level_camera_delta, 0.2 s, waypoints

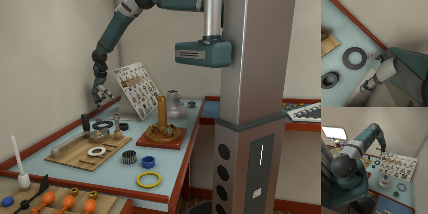R -293 306 1082, 52 84 -17, -80 55 25, 65, tips 17 -6 125, 16 105 124, 6 43 73. Base. Camera 408, -1 30 95, 100 4 0

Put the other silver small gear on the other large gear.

R500500500500500500505t498495498i499500500m500501502 B500500500
